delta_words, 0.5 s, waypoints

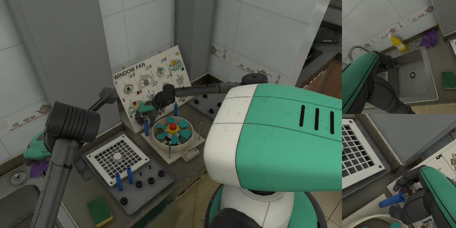R -110 850 839, -1 100 1, -93 -1 36, 29, tips 14 24 125, 24 69 126, 6 69 125, -10 41 61, -22 40 57. L -229 472 339, 0 100 0, 87 0 -49, 96, tips 15 12 123, 21 -106 124, 4 -106 125, -13 -107 122, -28 -104 102. Base. Camera 1719, 0 69 73, 100 -1 0

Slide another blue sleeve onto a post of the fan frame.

R up 9 tipaway 0 open 1t500500500i500500500m500500500r500499504l500500502 L tipaway 0 B500500500
